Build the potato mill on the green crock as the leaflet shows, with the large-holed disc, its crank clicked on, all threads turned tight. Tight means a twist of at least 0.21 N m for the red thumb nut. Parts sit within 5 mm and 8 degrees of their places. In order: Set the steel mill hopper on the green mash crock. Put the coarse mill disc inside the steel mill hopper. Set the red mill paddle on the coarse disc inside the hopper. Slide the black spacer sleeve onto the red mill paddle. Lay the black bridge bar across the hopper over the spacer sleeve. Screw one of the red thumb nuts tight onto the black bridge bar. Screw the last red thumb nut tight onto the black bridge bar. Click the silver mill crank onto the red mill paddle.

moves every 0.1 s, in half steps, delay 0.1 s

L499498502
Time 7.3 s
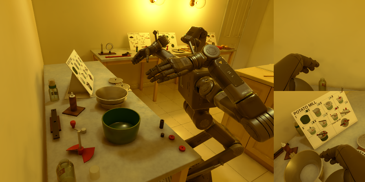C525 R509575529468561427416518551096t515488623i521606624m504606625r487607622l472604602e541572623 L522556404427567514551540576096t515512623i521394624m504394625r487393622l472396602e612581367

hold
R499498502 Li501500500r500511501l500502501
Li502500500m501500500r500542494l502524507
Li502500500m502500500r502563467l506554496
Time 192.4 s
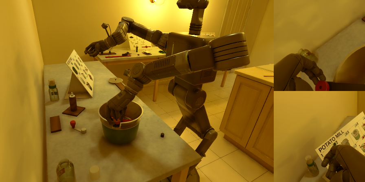C525 R429563498443564448433500574028t516517606i516576607m506544574r490540566l478539560e482522581 L485604396501600500590499543020t515472624i524437625m506436625r490458556l478458551e568524371

L503498500502568501500
L501496498500536503500
hold
Lt498486496i499507498m501508497r500499499
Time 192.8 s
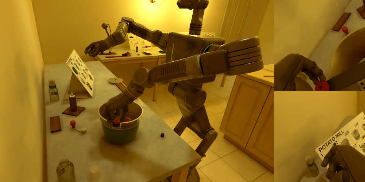C525 R429564498443564448433500574028t516517606i516576607m506544574r490540566l478539560e482522581 L485604396500600500600500506020t515472624i524437625m506436625r490458556l478458551e576525368

hold
Lm500508497r500499500
Lt499486496i499506498
Lt499493498i500503499m500504499
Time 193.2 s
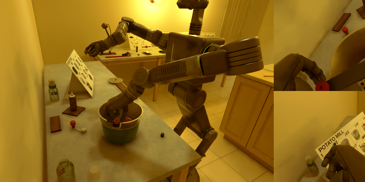C525 R428564499443564448433500574028t516517606i516576607m506544574r490540566l478539560e482522581 L485604396500600500600500505021t515472624i524437625m506436625r490457556l478458551e576525368

Lt501500500i500499500m501500500
L502498501501476498500t500501500m500499500e499524494
L502498501501442498500t500501500i500498500m500498500e486550495
L502500501500410500500t500502500i500498500m500498500
L503498500499392502500t500503500i500497500m500497500
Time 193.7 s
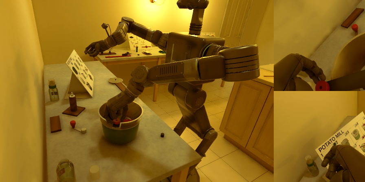C525 R429564498443564448433500574028t516517606i516576607m506544574r490540566l478539560e482522580 L485604396501600501596499529026t515474624i524435625m507433626r490457556l478458551e575530367

L502498501499382502500t500506500i499492500m500493499r500501502l500500502
L502498501500378500500t500504500m499494499r500503504l501502505
L500498500500378500500i500495500r500502507l500501503
L502498501498376499500l501502505
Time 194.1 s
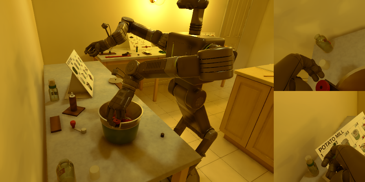C525 R428564499443564448433500574028t516517606i516576607m506544574r490540566l478539560e482522580 L485604396499600501547500588038t515479624i523427625m506426625r490459559l479459554e562533373

L504500501500378497500r500500504e417512565
L504500501500376497500m500501500e419492575
L503498500501376498500r500500502l500500502e429484575
L503496500500376500500e439486572
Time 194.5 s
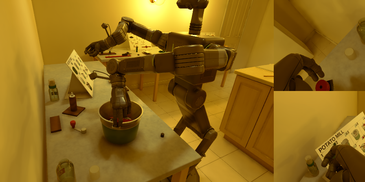C525 R428564499443564448433500574028t516517606i516576607m506544574r490540566l478539560e482522580 L485604396500600500466500594038t515480624i524427625m506426625r490459564l479460558e545534385

L503496500500378500500l500500501
L503496500500378500500
L504500498500378500500
L504500498500378500500
